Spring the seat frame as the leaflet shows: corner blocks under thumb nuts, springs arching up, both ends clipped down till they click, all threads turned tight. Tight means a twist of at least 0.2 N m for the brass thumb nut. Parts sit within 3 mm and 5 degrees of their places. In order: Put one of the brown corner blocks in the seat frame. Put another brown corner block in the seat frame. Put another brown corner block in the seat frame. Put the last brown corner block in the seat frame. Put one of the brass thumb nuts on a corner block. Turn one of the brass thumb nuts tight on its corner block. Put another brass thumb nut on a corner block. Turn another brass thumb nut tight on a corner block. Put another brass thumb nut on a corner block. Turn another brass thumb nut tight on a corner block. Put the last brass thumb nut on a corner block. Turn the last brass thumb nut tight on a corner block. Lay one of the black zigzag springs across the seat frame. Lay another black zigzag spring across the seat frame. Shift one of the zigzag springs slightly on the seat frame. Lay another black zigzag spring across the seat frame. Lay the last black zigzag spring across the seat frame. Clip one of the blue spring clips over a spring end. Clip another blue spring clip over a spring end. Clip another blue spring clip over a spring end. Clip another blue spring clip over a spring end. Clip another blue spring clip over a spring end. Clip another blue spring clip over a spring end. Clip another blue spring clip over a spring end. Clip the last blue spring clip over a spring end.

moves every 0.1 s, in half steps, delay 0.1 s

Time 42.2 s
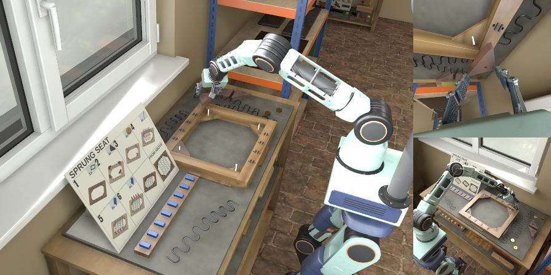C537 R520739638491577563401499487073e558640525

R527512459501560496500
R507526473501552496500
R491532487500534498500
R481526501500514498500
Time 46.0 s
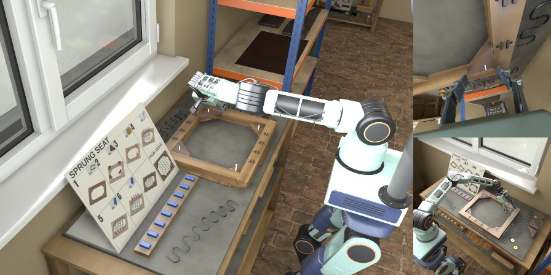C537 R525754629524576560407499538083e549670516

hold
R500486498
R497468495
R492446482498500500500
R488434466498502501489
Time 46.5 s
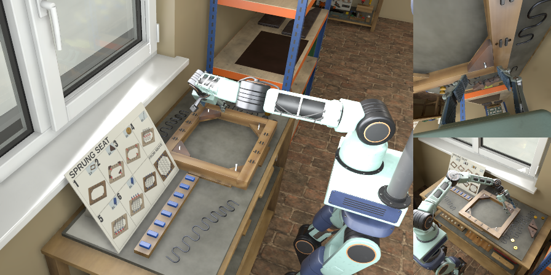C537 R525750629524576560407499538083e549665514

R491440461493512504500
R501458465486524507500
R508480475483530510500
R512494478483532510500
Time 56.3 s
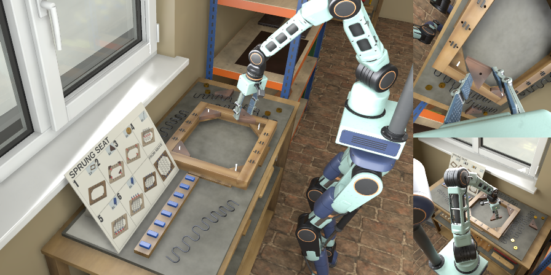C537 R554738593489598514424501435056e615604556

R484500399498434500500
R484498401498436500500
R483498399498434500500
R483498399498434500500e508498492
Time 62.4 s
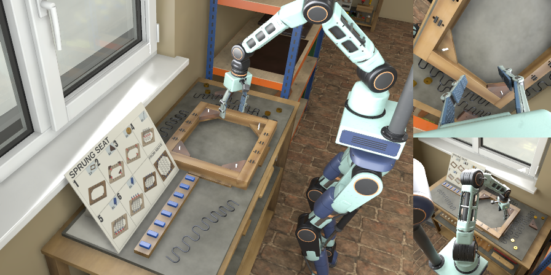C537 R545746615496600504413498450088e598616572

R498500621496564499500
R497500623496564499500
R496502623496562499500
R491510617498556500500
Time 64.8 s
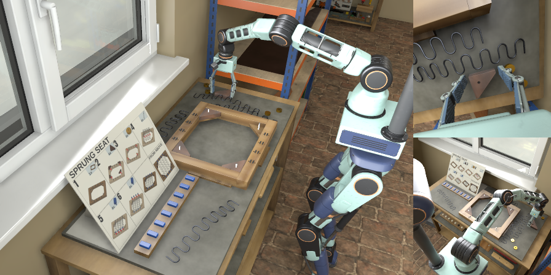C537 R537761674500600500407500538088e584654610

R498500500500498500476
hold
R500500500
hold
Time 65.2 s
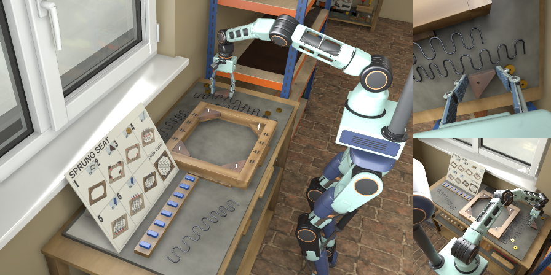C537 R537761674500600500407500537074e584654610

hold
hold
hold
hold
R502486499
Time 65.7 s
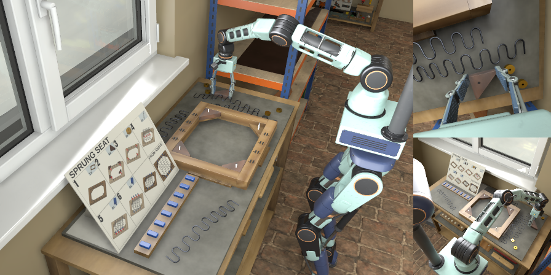C537 R537761674500600500407500537073e584654610

R512470495
R535452484
R558440474
R575434455500492498500
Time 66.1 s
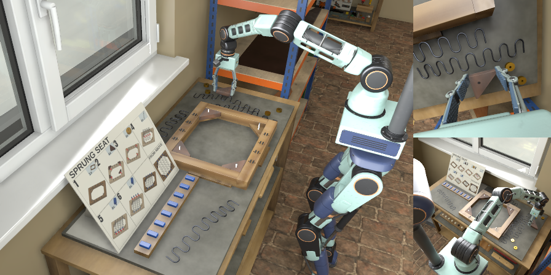C537 R540755673499600500407499537073e585647607

R580436438499478498500e534402439
R570450419499460498500
R560466404499446496500
R549480397499438496500
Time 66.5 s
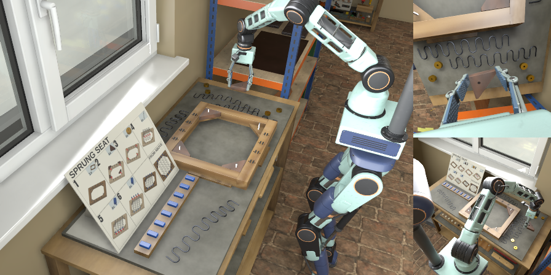C537 R556742660498600501402498521073e593625594

R540490401499434496500
R534494399499432496500
R530496400499432498500
R527498402498434500500
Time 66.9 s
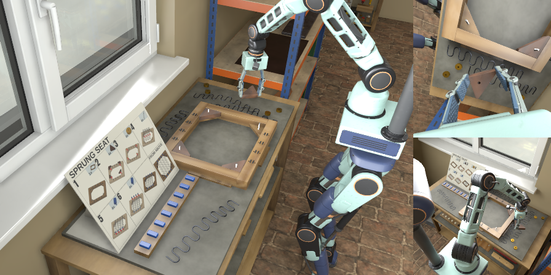C537 R567739635500600501406500466073e607608582

R527500402499434498500
R529500402500432498500
R529504404500434500500
R527514412498440500500
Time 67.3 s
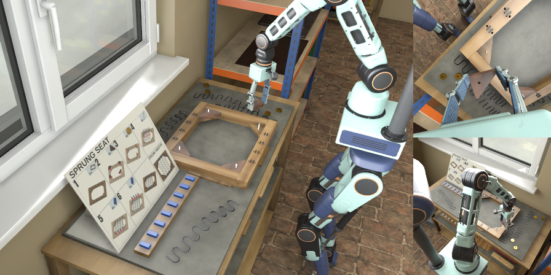C537 R573739614500600501435501424073e617600576

R521524425499450498500
R512530453499468498500
R505530481498486500500
R501518496
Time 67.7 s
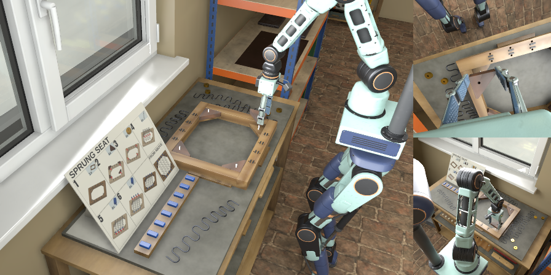C537 R577743600501600501461501408073e618600574

hold
hold
R500500500
R502506500
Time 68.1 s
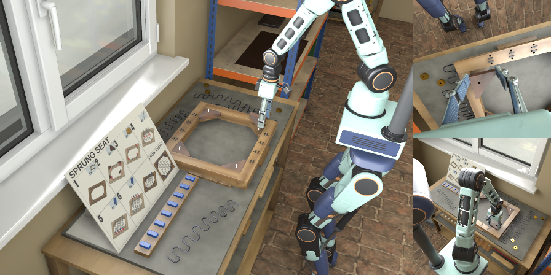C537 R577746600500600500463500407073e616601575

R504510501500498500500
R504510501
R501510502
R500510502
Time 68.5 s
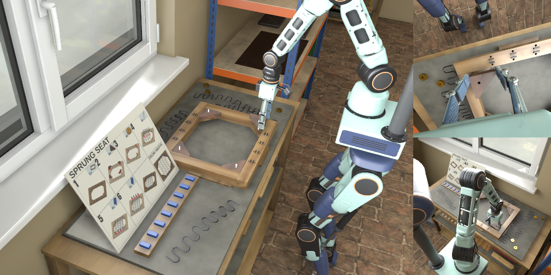C537 R577747600500600500463500407073e615601576

R498510500
R500510498
R500512500
R500512500
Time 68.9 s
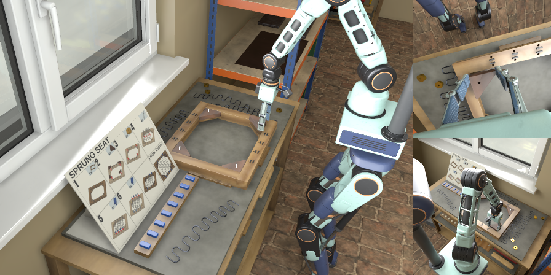C537 R577750600500600500463500407073e613603577

R498510500
R500510500
R500510500
R500512500
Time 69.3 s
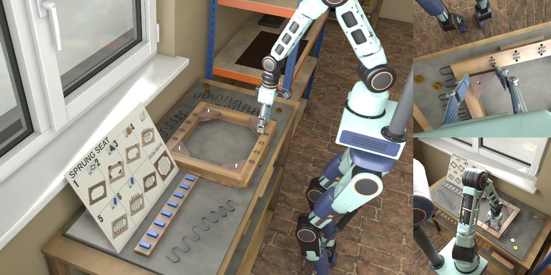C537 R577752600500600500463500407073e611604578

R500512500
R500510500
R500508500
R500500500
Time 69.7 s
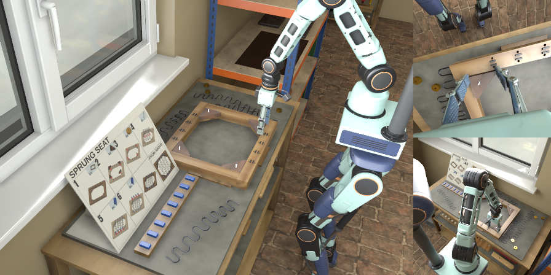C537 R577754600500600500463500407073e610605578

hold
hold
hold
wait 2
R500500500500500500510
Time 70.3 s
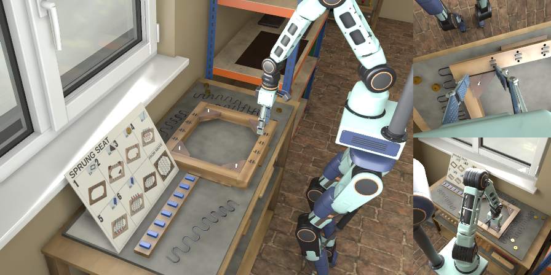C537 R577754600500600500463500407073e610605578

hold
hold
hold
hold
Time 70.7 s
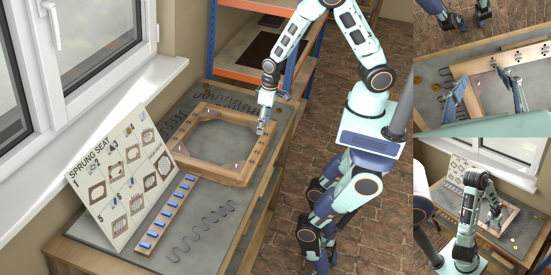C537 R577754600500600500463500407083e610605578

hold
R500486502
R503474505500498500460
R512466524500486500500
R525468546500470500500
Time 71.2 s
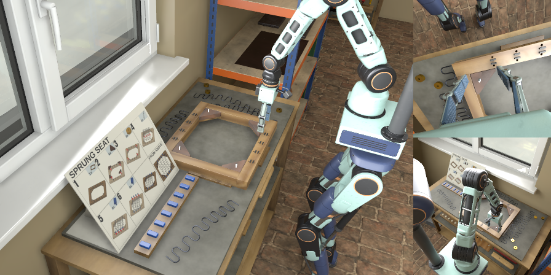C537 R578750601500600500465500406079e612603578

R538478576500454500500
R550492595500442498500
R554500605500438498500
R555502607500434500500
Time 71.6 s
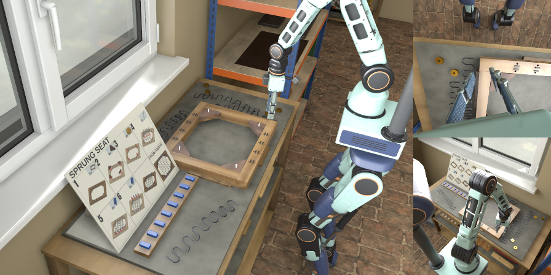C537 R587747618501600500502500400043e619600588

R557502607500434500500
R554508603502438500500
R548522589502446500500
R536534569502458500500
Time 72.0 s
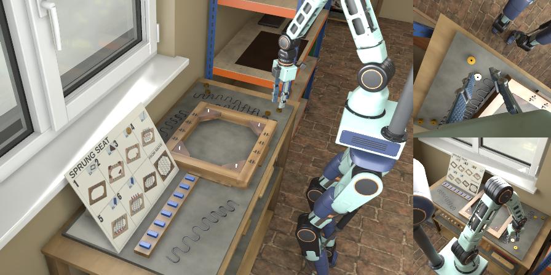C537 R599748641500600500548500412043e626600606

R519536538500476498500
R507530514500490498500
R501518502502498500500
hold
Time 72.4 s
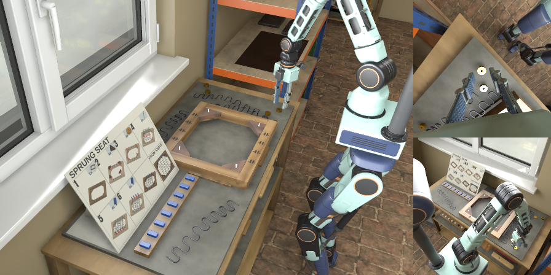C537 R602755649500600500561500421043e626606618

hold
hold
R500510500
R500520500
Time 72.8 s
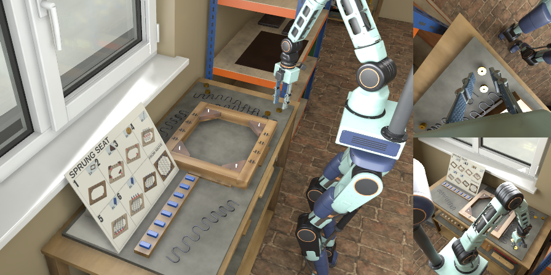C537 R602756648500600500561500421043e626606618

R498526501
R498526501
R500524500
R500518500
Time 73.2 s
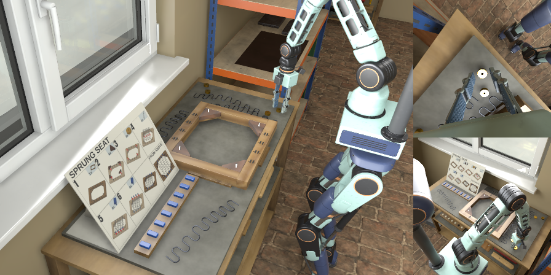C537 R602761649500600500561500421043e624609621

hold
R498502500
R500500500500500498477
hold
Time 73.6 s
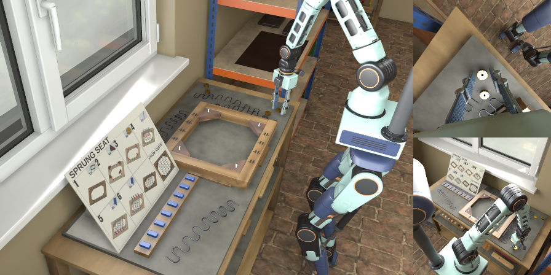C537 R602763648500600500561500421043e623611622

R500500500500500500500
hold
hold
hold
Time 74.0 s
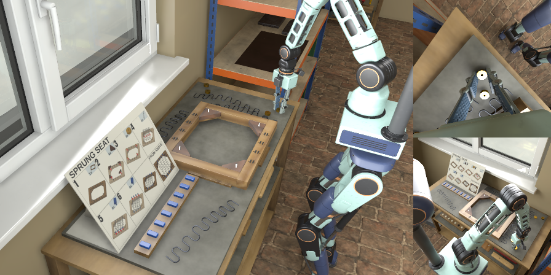C537 R602763649501600500561500421026e622611622

R500500500500500500492
hold
hold
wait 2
R500486500
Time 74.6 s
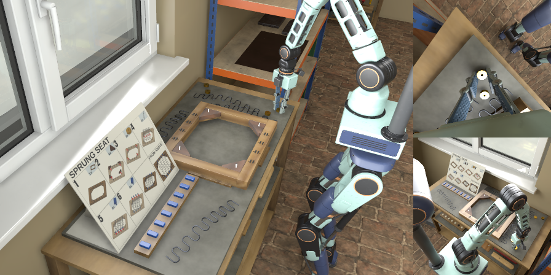C537 R602763649500600500561500421026e622611622

R499468498
R491442485500496500500e518462455
R483426471500490500500e522452438
R468432448498482500500
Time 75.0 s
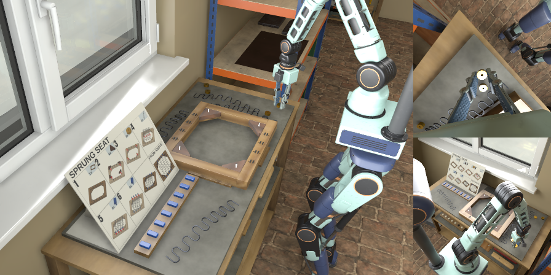C537 R601754647500600501563500422026e625606617

R453450426498476500500
R444474413500470500500
R439490406500468500500
R439498408498470500500
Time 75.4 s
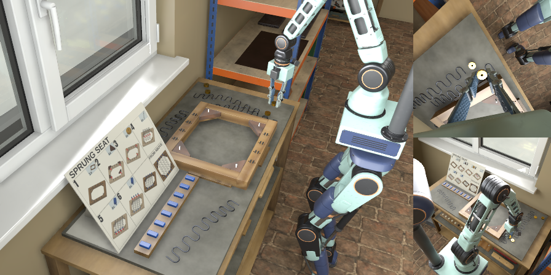C537 R590744630500600501577500436026e627599603

R438498410498470500500
R444502413498470501500
R452508422500472502500
R466514448500482502500
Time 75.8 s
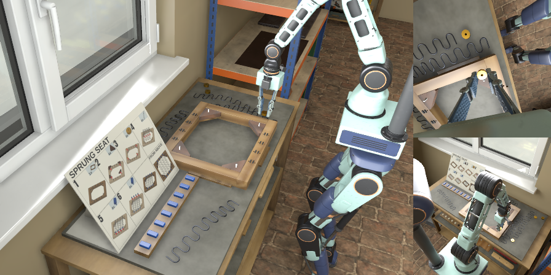C537 R578745610500600500589500455026e622599595

R480518472498492500500
R492512490498496500500
R499504498
R500498500500500502500
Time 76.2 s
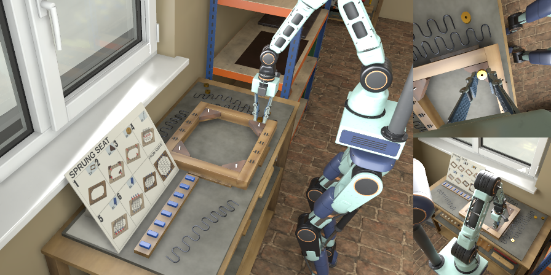C537 R574747605501600500592499461026e617601593

hold
R500502500
R500506500
R500508500
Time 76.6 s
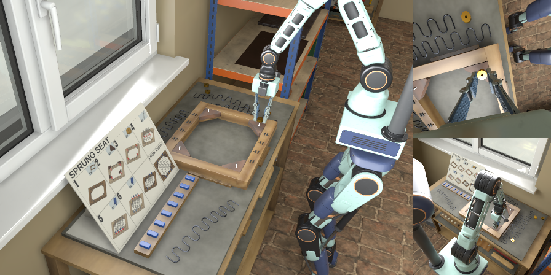C537 R574748605500600499592500461026e617601593

R501510502
R501512502502502500500
R500512500
R500510500
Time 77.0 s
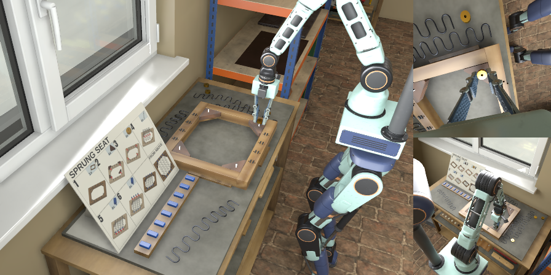C537 R574750605500600500592500460026e616603594

R500510500
R500510500
R500512500
R500500500
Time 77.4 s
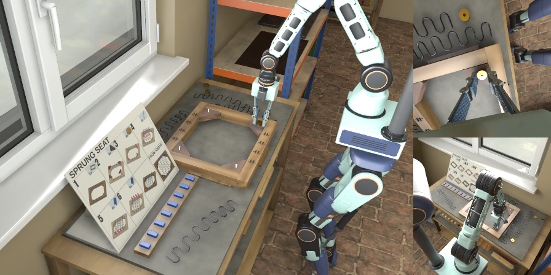C537 R574752605500600500592500460026e614604594

hold
hold
hold
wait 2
R500500500498544500500
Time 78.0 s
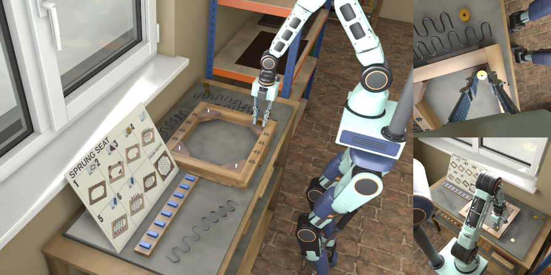C537 R574752605500600500592500460025e614604594

R500500500498588500500
R500500500500604500500
R500500500500604500500
R500500498500604500500
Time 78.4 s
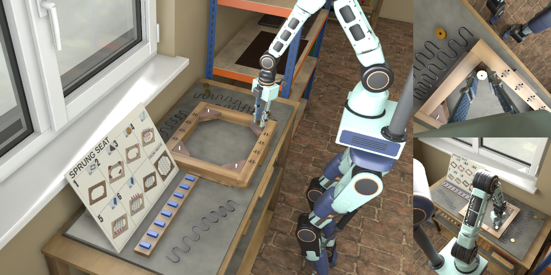C537 R574752605500600500551500414025e613604590

R500500498500604500500
R500500498498604500500
R500500498498604500500e487506462
R499500498498604500500
